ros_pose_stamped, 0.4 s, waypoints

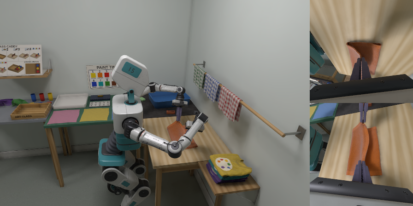R 476 -135 98, -18 51 -84, 96 -9 -27, 2. L 477 95 99, -18 -50 -85, 96 9 -26, 4. Base. Camera -33 -1416 1024, 18 88 -44, 98 -18 2
right_pose: {position: {x: 0.4764, y: -0.1352, z: 0.0984}, orientation: {x: -0.733, y: -0.619, z: -0.098, w: 0.263}}
right_gripper: {position: 0.0023}
left_pose: {position: {x: 0.4774, y: 0.0954, z: 0.0990}, orientation: {x: 0.621, y: 0.733, z: -0.260, w: 0.096}}
left_gripper: {position: 0.0044}
base: {forward: 0.0000, left: 0.0000, turn_left: 0.000}

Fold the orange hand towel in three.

right_pose: {position: {x: 0.5094, y: -0.1361, z: 0.0723}, orientation: {x: -0.778, y: -0.563, z: -0.096, w: 0.262}}
right_gripper: {position: 0.0000}
left_pose: {position: {x: 0.5099, y: 0.0957, z: 0.0732}, orientation: {x: 0.564, y: 0.777, z: -0.263, w: 0.094}}
left_gripper: {position: 0.0063}
base: {forward: 0.0001, left: 0.0000, turn_left: 0.000}
